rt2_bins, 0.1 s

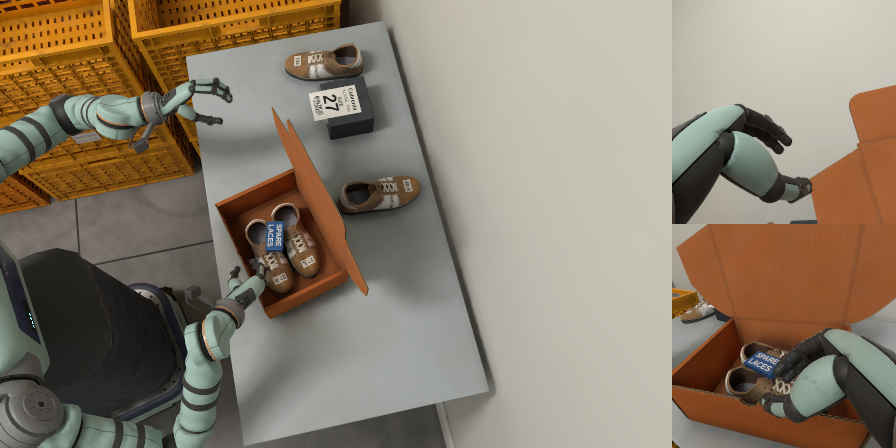R 532 -118 134, 7 74 -67, 99 -11 -2, 22, tips 13 22 104, 18 56 105, 3 58 105. L 623 146 298, 74 -50 -45, -63 -28 -73, 39, tips 12 -13 104, 18 -65 105, 3 -66 105. Base. Camera 586 -448 1266, 13 28 -95, 90 -44 0

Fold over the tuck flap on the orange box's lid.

0 127 128 127 128 127 128 190 128 128 128 128 128 128 128 128 128 134 113 137 130 126 130 130 128 128 128 128 128 128 128 128 128 128 128 128
